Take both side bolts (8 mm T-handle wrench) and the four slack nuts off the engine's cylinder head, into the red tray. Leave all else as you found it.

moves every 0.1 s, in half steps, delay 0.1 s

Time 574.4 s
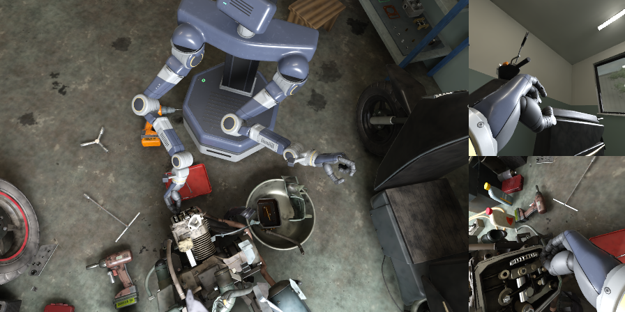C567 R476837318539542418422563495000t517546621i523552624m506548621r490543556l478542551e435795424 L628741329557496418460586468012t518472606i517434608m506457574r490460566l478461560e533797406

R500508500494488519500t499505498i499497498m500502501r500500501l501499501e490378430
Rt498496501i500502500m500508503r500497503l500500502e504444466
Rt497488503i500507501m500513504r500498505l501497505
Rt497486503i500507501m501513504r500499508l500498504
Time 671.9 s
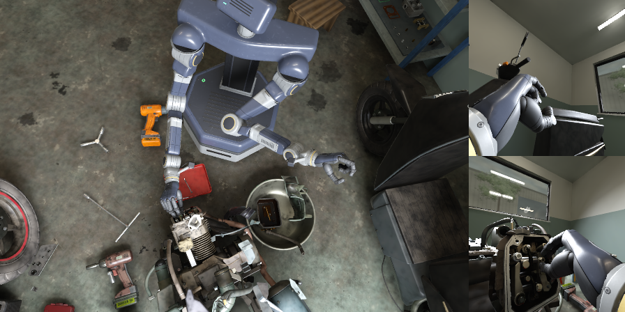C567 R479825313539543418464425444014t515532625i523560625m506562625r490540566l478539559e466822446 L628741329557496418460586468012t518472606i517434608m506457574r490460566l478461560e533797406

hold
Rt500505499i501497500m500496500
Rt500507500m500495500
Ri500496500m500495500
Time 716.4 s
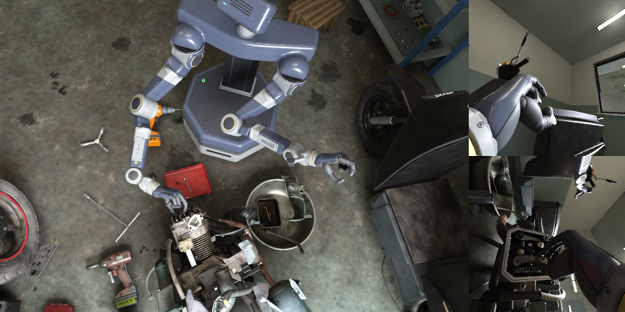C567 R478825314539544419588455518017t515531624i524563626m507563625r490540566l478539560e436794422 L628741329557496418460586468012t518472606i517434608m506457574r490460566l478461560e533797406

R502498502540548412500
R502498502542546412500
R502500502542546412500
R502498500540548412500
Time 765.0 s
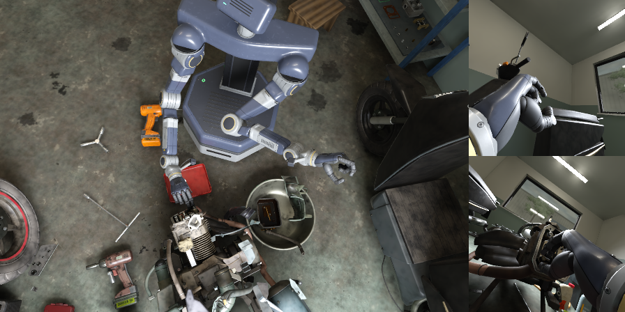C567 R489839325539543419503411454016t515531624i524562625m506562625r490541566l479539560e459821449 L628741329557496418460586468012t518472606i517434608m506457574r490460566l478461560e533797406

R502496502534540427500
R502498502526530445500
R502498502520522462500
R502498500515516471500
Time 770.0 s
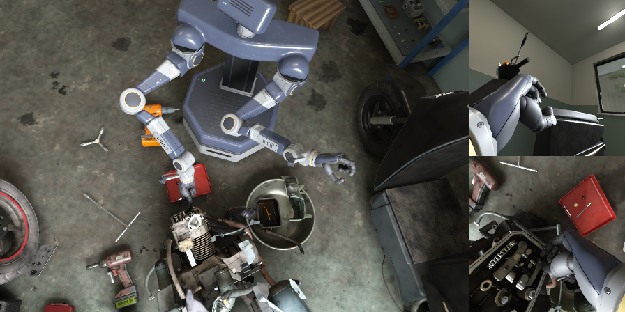C567 R490839324539543419468589532007t514535624i524557625m506557625r490543556l478542551e432758405 L628741329557496418460586468012t518472606i517434608m506457574r490460566l478461560e533797406

hold
Rt500499500
Ri500501500
R502500502
hold
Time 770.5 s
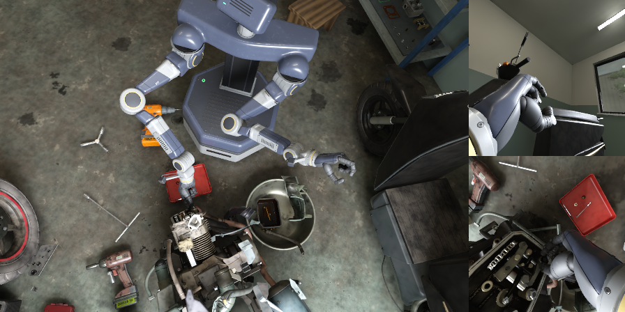C567 R490838324539543419469589532013t514532624i524561625m506560625r490543556l478542551e432758405 L628741329557496418460586468012t518472606i517434608m506457574r490460566l478461560e533797406

Rm500501500r500499502l500499501
Ri500501500m500502500r500497503l501497503
R500498500502502498500t501499500r500498506l500499504
R500498502510510483500r500499504l500499503
R500498504518520462500r500500503l500501504
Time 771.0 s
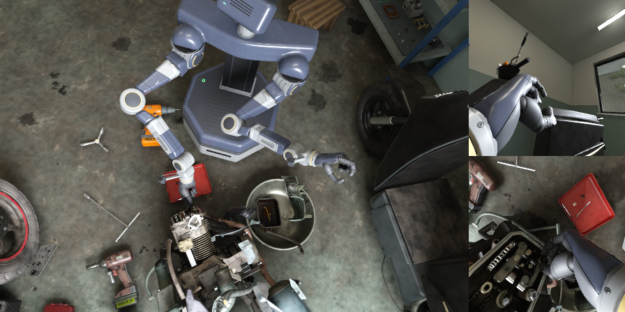C567 R490839324539543419471589534015t515532624i524562625m506562625r490540561l478540554e432758405 L628741329557496418460586468012t518472606i517434608m506457574r490460566l478461560e533797406

R498498504529534437500r500500502
R498498502537542420500r500500502l500500503e476586552
R498498500540546412500r500500502
R500500500542546410500r500500502l501500501
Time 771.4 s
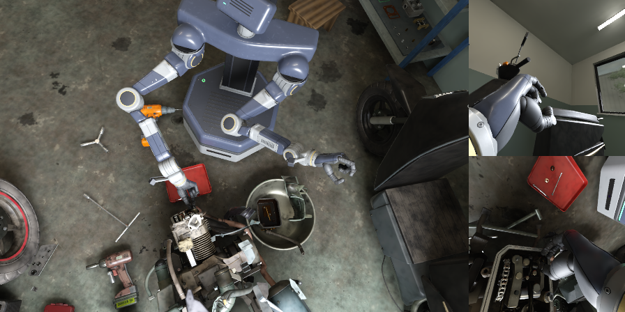C567 R489839325538543419527579555016t515532624i524562625m506562625r490540564l478540558e428769413 L628741329557496418460586468012t518472606i517434608m506457574r490460566l478461560e533797406

R500498500542546410500r500500502l501499501
R502500502542546410500
R500500502542546410500
R500500502542546412500
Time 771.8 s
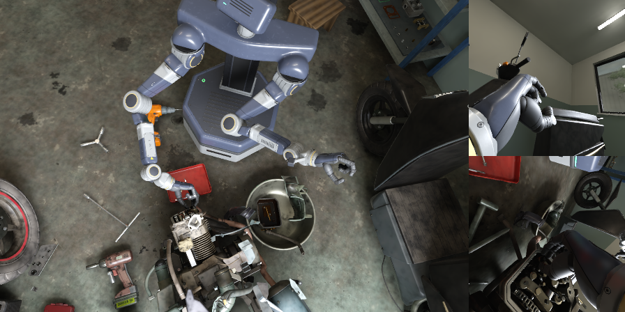C567 R489839325539544419583520551016t515532624i524562625m506562625r490540566l479539559e430788422 L628741329557496418460586468012t518472606i517434608m506457574r490460566l478461560e533797406

R502500500542548412500
R502500502542548412500
R500500502540548412500
R502500502540546412500
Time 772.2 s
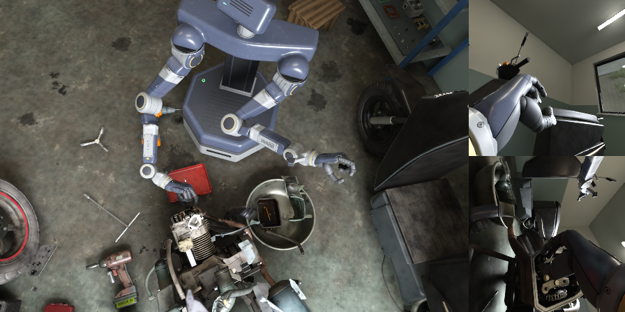C567 R489839325539544419585449514016t515532624i524562625m506562625r490540566l479539560e439803431 L628741329557496418460586468012t518472606i517434608m506457574r490460566l478461560e533797406

R504500500542546412500
R502498500542548412500
R502498502542548412500
R502498502540546414500
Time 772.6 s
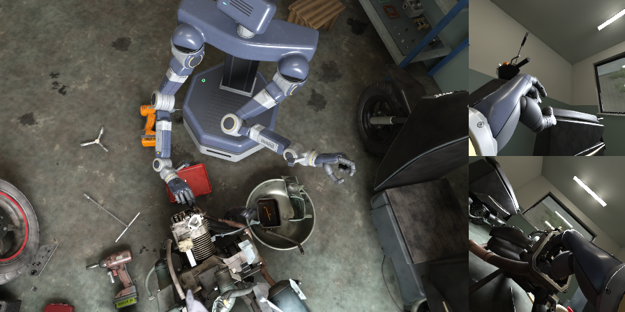C567 R489839325539543419531411467016t515532624i524562625m506562625r490540566l479539560e452816444 L628741329557496418460586468012t518472606i517434608m506457574r490460566l478461560e533797406

R502496500539546416500
R502496500539544420500
R504498502531536435500
R504500502521526454500
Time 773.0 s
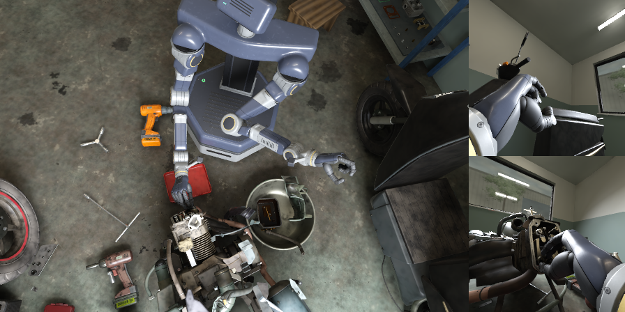C567 R489839325539543419462427443016t515532624i524562625m506562625r490540566l479539560e470824455 L628741329557496418460586468012t518472606i517434608m506457574r490460566l478461560e533797406

R502498502516518466500
R502498500510512479500
R502500496t500501500i500499500m500498500
Rt500504500i500496500m500496500
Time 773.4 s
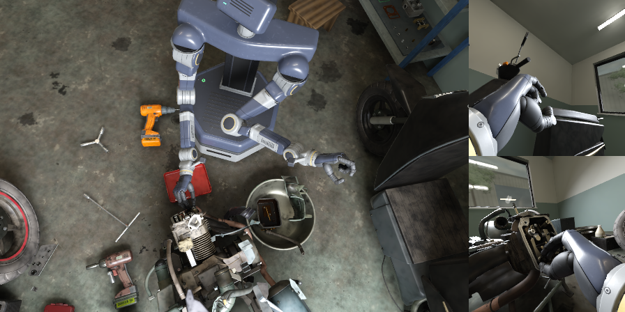C567 R490839325539543419441444442015t515532624i524562625m506562625r490540566l479539560e477825458 L628741329557496418460586468012t518472606i517434608m506457574r490460566l478461560e533797406

R500498498500500500500m500496500
R500498500t500504500i500496500m500496500
Rt500504500i500501500m500496500
Rt500499500i500501500m500495500
Rm500495500
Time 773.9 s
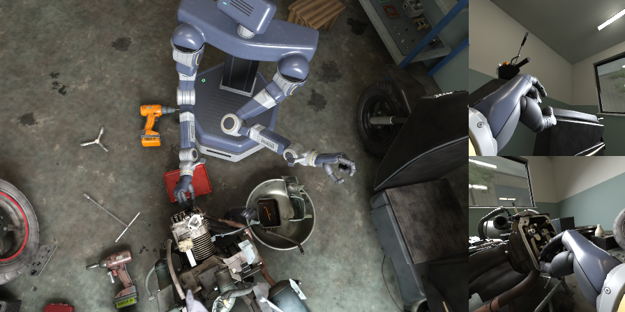C567 R490839325539543419441444442008t515535624i524559625m506557625r490540566l479539560e477825458 L628741329557496418460586468012t518472606i517434608m506457574r490460566l478461560e533797406

Rm500495500
Rt500507498i499497499m500499498
Rt501513496i499494498m500497497r500500498l500500498
Rt501518494i499492497m500494496r500500497l501500497
Rt501511497i499494498m500494497r500500497
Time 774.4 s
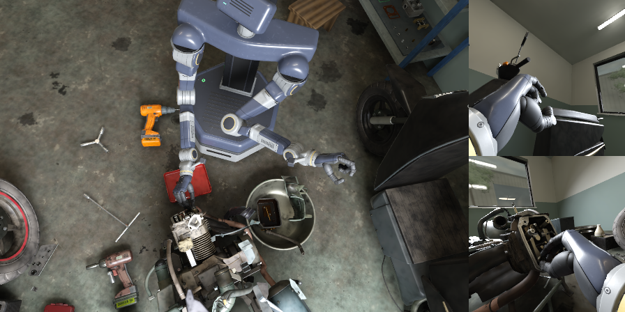C567 R490839325539543419440444442005t515537624i524559625m506554625r490540565l479539559e477825458 L628741329557496418460586468012t518472606i517434608m506457574r490460566l478461560e533797406

Rt501511496r500500497l501501497
Rt501513496i498493498m499493497r500500497
Rt501515495m499492496r500500497l500500498
Rr500500497l500500498
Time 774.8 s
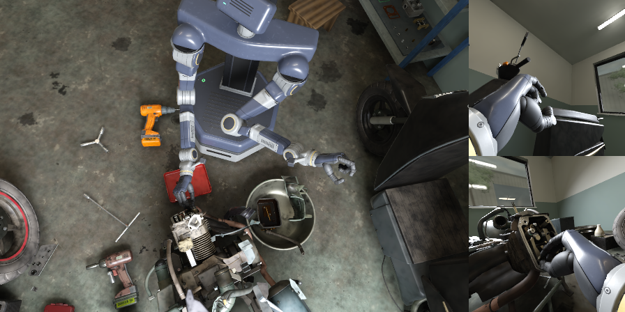C567 R490839325539543418440444442004t516537624i524559625m506554625r491540561l479540555e477825458 L628741329557496418460586468012t518472606i517434608m506457574r490460566l478461560e533797406

R500496500493492513500t501510496i499494498m500495497l500500498
R500496500485484529500t501511496m500494497r500501498l500501498
R500496498482480538500t501509497i499495498m501495498e461496486
R500496500481480540500t500510497m501496498r499501499l500501499
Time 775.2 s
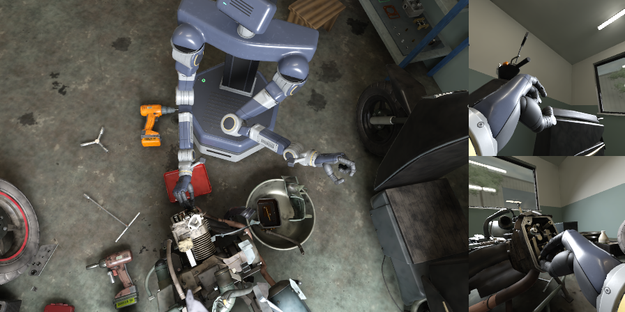C567 R490839325539543418450435442003t516538624i524558625m505553625r491540558l479540553e475825457 L628741329557496418460586468012t518472606i517434608m506457574r490460566l478461560e533797406

R500496500474474550500t500511496i499495498r499501499l500501499
R502496500467462567500m500497498
R502496500463456580500t499512496i499494498r500501499l500501499
R504498500461456582500t499513496i499493498r500502499
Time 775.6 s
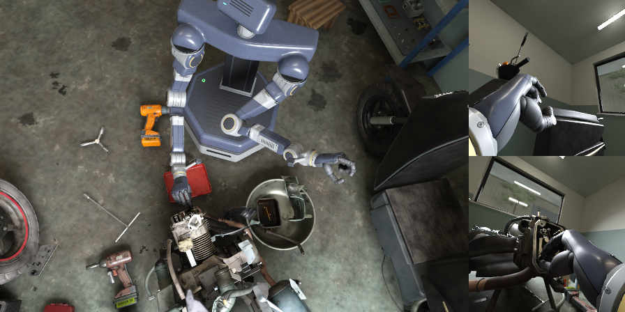C567 R489839325539543418492413451004t517537624i524559625m506552624r490541557l478541551e463822452 L628741329557496418460586468012t518472606i517434608m506457574r490460566l478461560e533797406

R504498500461456582500t498511496i499494498e424454439
R504498500461456582500
R504498502461456582500t499512496i498492498
R504500502461456582500t499514495i498491497m500496498
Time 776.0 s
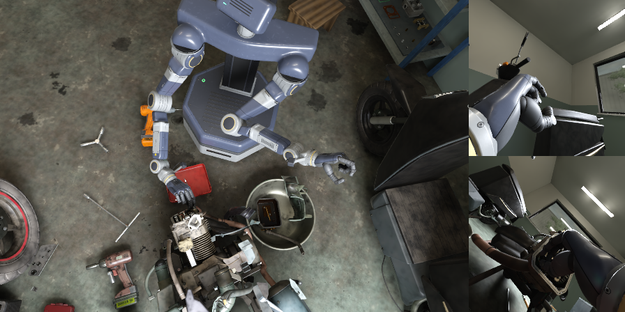C567 R489839324539543418557419485003t516538624i524559625m506553624r490543556l478542551e447813440 L628741329557496418460586468012t518472606i517434608m506457574r490460566l478461560e533797406

R506500503461456582500m500495498
R506500503463456582500t500514495i498490497
R506502503463456582500
R504504502461456584500
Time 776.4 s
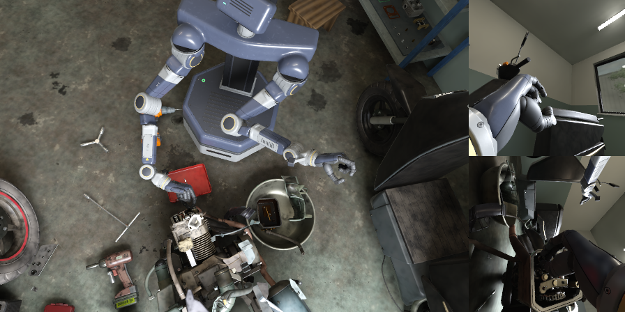C567 R489838324539543419591470528002t515538624i524559625m506552624r490543556l478542551e437800429 L628741329557496418460586468012t518472606i517434608m506457574r490460566l478461560e533797406

R502504502461456584500t504514495i498489496m500496498
R502504502461458582500
R500506502461458582500
R500504500461456582500
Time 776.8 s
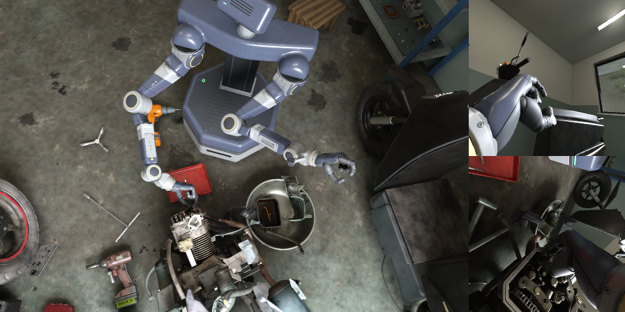C567 R490838324539543419574537556000t512539623i523558625m506551624r490543556l478542551e430786421 L628741329557496418460586468012t518472606i517434608m506457574r490460566l478461560e533797406

R498504500461456582500t506515495
R498504500459458582500
R496502500459458582500m500498499
R496502500461458582500t507515495i499492497m500499500
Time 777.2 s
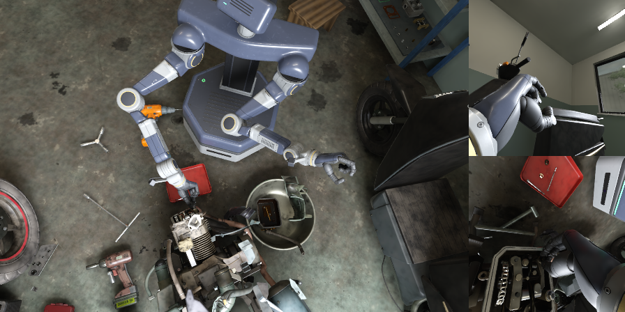C567 R490838325539543419516584552000t512538624i523557625m506549623r490543556l478542551e428768412 L628741329557496418460586468012t518472606i517434608m506457574r490460566l478461560e533797406

R496500498471468561500t503508498i499496499
R496498498487486527500t500500499i500501500m500501500
Rt500499500i500502500m500502500
Rt500497500i500503500m500504500
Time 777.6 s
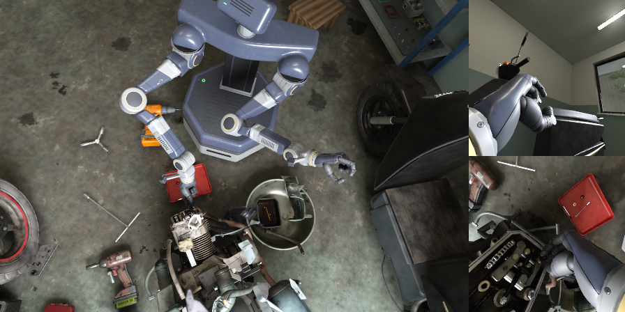C567 R490839325539543419468589532001t511537624i523558625m505549624r490543556l478542551e434755404 L628741329557497418460586468012t518472606i517434608m506457574r490460566l478461560e533797406

Rt501497500i500504500m500505500
Rt502495500i500505500m501511501r500499502l500499502
Rt503496500i500502500m501513502r500499504l500499503
Rt502498501m501514503l501498506
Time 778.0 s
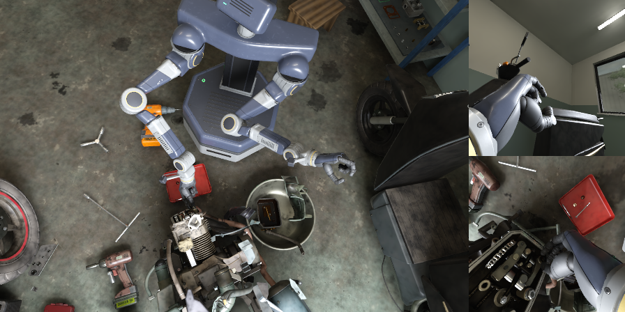C567 R490839325539544419468589532009t512534624i524562625m505553622r490542557l478542551e434755404 L628741329557496418460586468012t518472606i517434608m506457574r490460566l478461560e533797406

Ri500499500m501507502r500499506l500499504
Rt501500500m500500501l500500503
Rt501500500m500497500r500499505l500500502
Rr500500502
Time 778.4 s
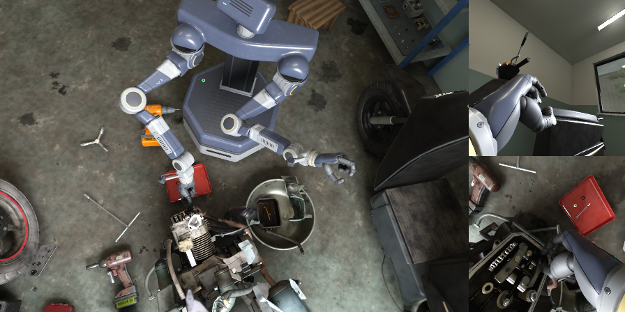C567 R489839324538544419468589533017t514531624i524562625m506565626r490541563l478540557e433755404 L627741329557496418460586468012t518472606i517434608m506457574r490460566l478461560e533797406

Rr500500502
Rl501500501
hold
R504500500l500499501
Rl500499501
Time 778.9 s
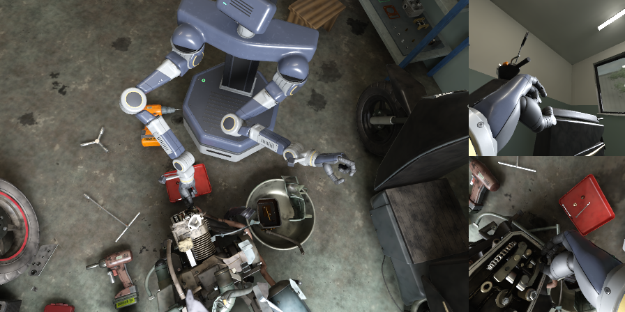C567 R490839324539543419469589533016t515531624i524562625m506563625r490541566l479540559e434755404 L628741329557496418460586468012t518472606i517434608m506457574r490460566l478461560e533797406

hold
hold
R500498502508510479500
R498496504521524456500
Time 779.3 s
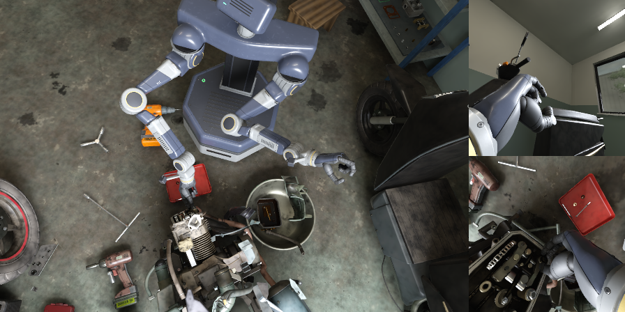C567 R490839325539543419471589534016t515531624i524562625m506562625r490541566l479539560e434755404 L628741329557496418460586468012t518472606i517434608m506457574r490460566l478461560e533797406

R496498504532536433500
R498498502539544418500
R498498500542546410500
R500498500542548408500
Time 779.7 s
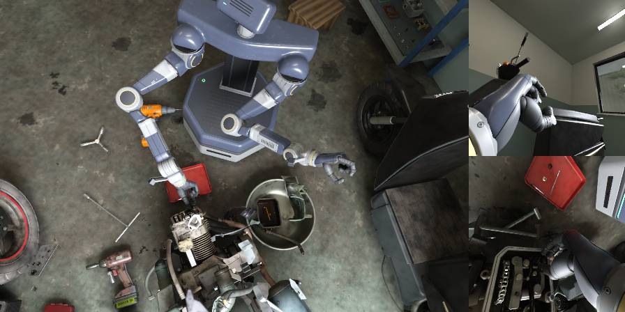C567 R489838325538544419530577556016t515531624i524562625m506562625r490541566l479539560e428766412 L628741329557496418460586468012t518472606i517434608m506457574r490460566l478461560e533797406

R502500502542548408500
R502500502542548408500
R500500502542548408500
R500500500542548408500
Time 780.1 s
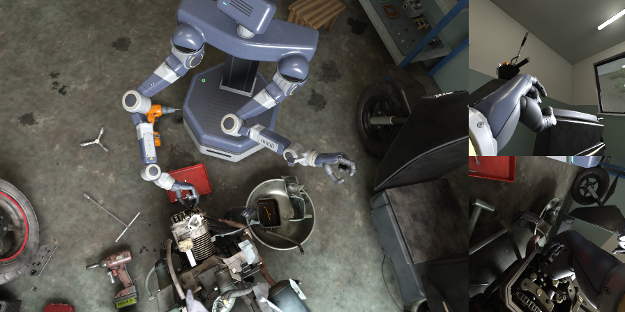C567 R489839325539543419586516549016t515531624i524562625m506562625r490541566l479539560e430787422 L628741329557496418460586468012t518472606i517434608m506457574r490460566l478461560e533797406

R502500500542548408500
R502500502542548410500
R502500502542548410500
R502500502542548410500
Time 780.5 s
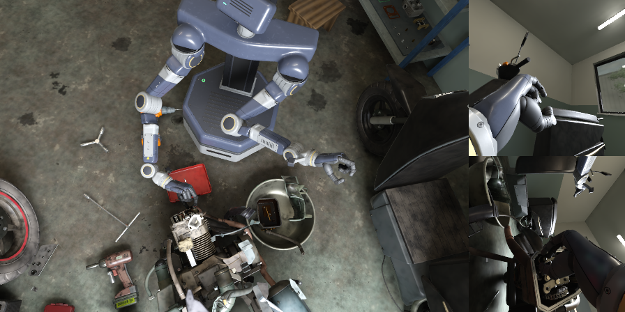C567 R489839325539543419582444509016t515531624i524562625m506562625r490541566l479539560e438804432 L628741329557496418460586468012t518472606i517434608m506457574r490460566l478461560e533797406

R502500502542548410500
R502498500542548410500
R502498500542548410500
R502498502542548412500
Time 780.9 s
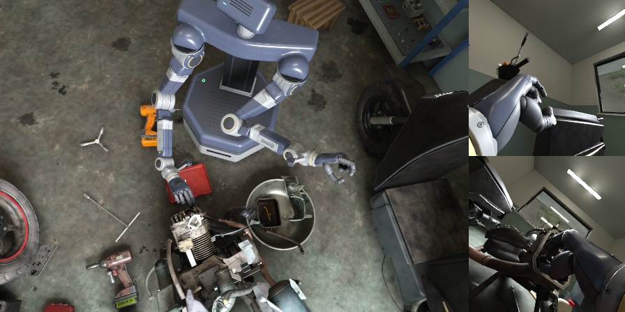C567 R489839325539543419523410463016t515531624i524562625m506562625r490541566l479539560e452817445 L628741329557496418460586468012t518472606i517434608m506457574r490460566l478461560e533797406

R504498502536540426500
R504498500529534439500
R502496500526532445500
R502498502521526454500
